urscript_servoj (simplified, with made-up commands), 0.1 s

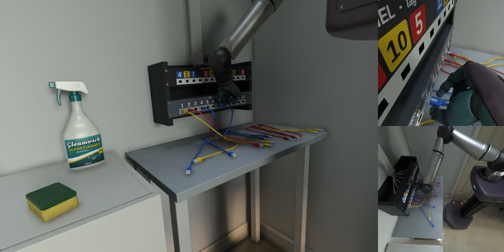R joints 21 79 44 95 60 -77 10, 609 -17 937, 55 -1 -84, -3 -100 0, 7, tips 16 31 124, 16 63 125, 7 43 69, -10 41 60, -22 40 56. Torso joints 871. Base. Camera -43 588 1031, 82 -53 -20, -56 -83 -8
servoj([0.3596, 1.3744, 0.7693, 1.6572, 1.0456, -1.3503, 0.1665])
rq_move(235)
set_thumb([0.016, 0.031, 0.124])
set_index([0.016, 0.063, 0.125])
set_middle([0.007, 0.043, 0.069])
set_ring([-0.010, 0.041, 0.060])
set_little([-0.022, 0.040, 0.056])
set_torso([0.871])
set_base([0.000, 0.000, 0.0000])

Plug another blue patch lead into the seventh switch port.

servoj([0.3349, 1.4060, 0.7424, 1.6896, 0.9679, -1.4188, 0.3535])
set_thumb([0.015, 0.031, 0.124])
set_index([0.016, 0.064, 0.126])
set_middle([0.006, 0.043, 0.071])
set_ring([-0.010, 0.040, 0.066])
set_little([-0.022, 0.040, 0.058])
set_base([0.000, 0.000, -0.0001])
